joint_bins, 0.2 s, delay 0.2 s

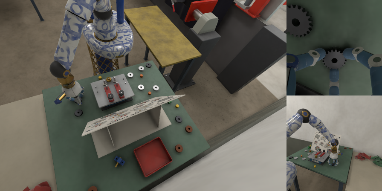R joints 17 46 -27 99 28 42 111, 449 -293 14, 0 -1 -100, -98 -18 0, 36, tips 0 -26 146, 22 13 146, -23 13 146. Torso joints 574. Base. Camera 914 -191 725, -42 31 -85, 42 90 12

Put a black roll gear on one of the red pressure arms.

127 127 127 128 127 129 129 33 128 128 128 128 128 128 128 128 128 128 128 128 128
